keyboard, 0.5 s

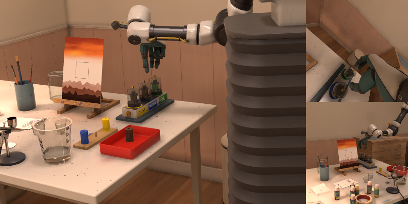R -38 453 1817, 0 100 0, 38 0 92, 51, tips 15 14 124, 24 80 125, 6 80 125, -10 41 64, -22 39 57. Base. Camera 1338, -2 31 95, 100 6 0

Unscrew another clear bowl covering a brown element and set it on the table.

> a24 f4 s37 e6 x1 ring 0 -1 1 little 1 0 1
